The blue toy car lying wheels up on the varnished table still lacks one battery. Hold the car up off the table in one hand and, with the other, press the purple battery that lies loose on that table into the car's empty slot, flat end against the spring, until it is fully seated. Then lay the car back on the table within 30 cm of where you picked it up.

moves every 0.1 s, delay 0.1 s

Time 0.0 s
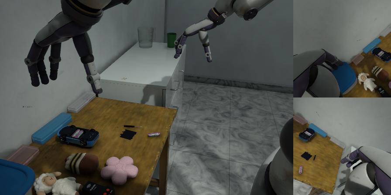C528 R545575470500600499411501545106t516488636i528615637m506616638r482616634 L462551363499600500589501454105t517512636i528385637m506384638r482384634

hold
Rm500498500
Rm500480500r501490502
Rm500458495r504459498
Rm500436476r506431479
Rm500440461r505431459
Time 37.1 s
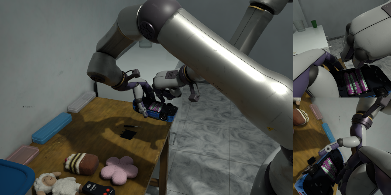C528 R516605441500587550405485527000t524548588i522550636m505536599r489530588 L503611441544589489470503405066t514497637i525416638m505413637r485416634

R500506498 L501498501
R499505498i500501501
R499505498i500505502 Lt508468498
hold
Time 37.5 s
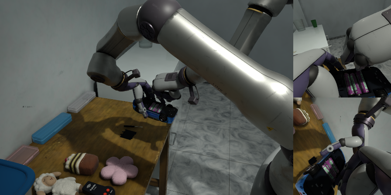C528 R515607441500587550405485527000t523548588i522547635m506536599r489530588 L503611441544589489470503405066t513497637i525416638m506413637r485416634

R500499497i501506502
R500494494i501507502
R497494488i501507502 Lt509468498
R494498482i500504501
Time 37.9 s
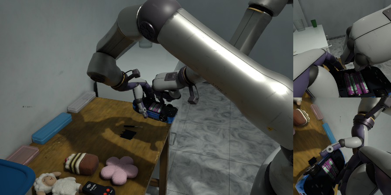C528 R515606440500587550405485527000t523548588i522551637m506536599r489530588 L503611440544589488470503405066t514498637i525416638m506413637r485416634

R495504484
R497508490i500502501 Lt512467499m500506499
R498509495i500502501
R499508497 Lt514467498r500499500
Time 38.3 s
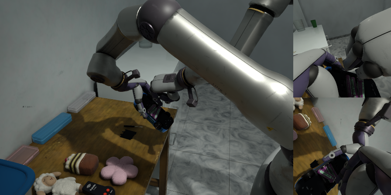C528 R513606436500586550405484527000t523548588i522551636m505536599r489530588 L503612440544589489470503405066t511498637i525416638m505415637r486420633

R499506498i500504502
R499503499 Lt516467498
R500496501
R502490504i501508503 Lt517467498r500502500
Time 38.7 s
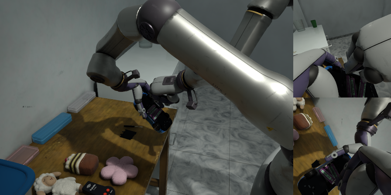C528 R513607435500586550405485527000t523548588i522546634m506536599r489530588 L503612440544589489470503405066t511498637i525416638m506415637r486420633

R505488509i501509503
R507489513i501508502 Lt511467498i498518497r500501500
R507492515 Lt506468497i498519496m499506498r500498500
R506495515i500501500 Lt501470498m499507498r500497501
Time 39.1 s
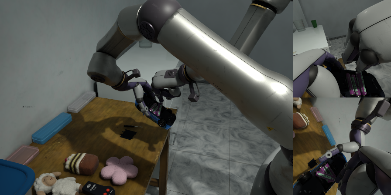C528 R515602439500587550405485527000t523548588i523554638m506536599r489530588 L503611441544589489470503405066t524496637i526413638m506414638r486421633

R503497509i500497499 Lt499470498i498521496
Ri500496499 Lr500501500
hold
hold
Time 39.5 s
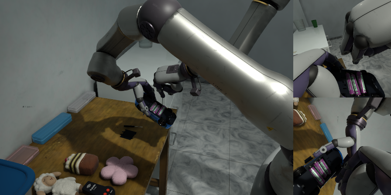C528 R517601443500587550405485527000t523548588i523553638m506536599r489530588 L503611441545589489471503404066t521496637i526413638m505413638r485419634

L493502500500498500500t501470498r500499500
L485505500500494500500
L473509499500489500500
L462512499499485500500t501470498r500501500
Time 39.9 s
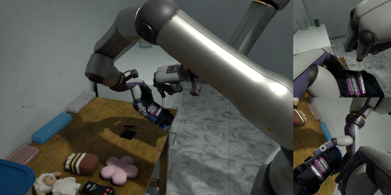C528 R517601443500587550405485527000t523548588i522552637m506536599r489530588 L500612441545589491475503403066t519496637i526413638m505413638r486419634

L456515499499483501500
L457515499499483501500
L458514499499483500500
L457514499499483501500r500498500
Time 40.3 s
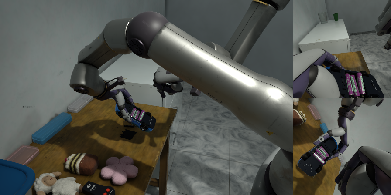C528 R517601443500587550405485527000t523548588i522552637m506536599r489530588 L483618441546589500498501400066t518496637i526413638m505413638r486420634

L457514500499483501500
L457514500500483501500
L457514499500483501500t502470498r500503500
L459515499499484501500
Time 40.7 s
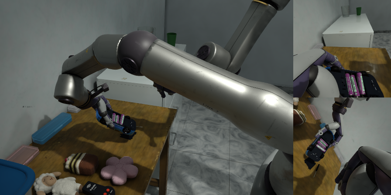C528 R517601443500587550405485527000t523548588i522552637m505536599r489530588 L464624442544589511524500403066t518496637i526413638m505413638r485418634

L466518500499487501500
L477521500500490501500r500497500
L488520500
L496516501500498500500
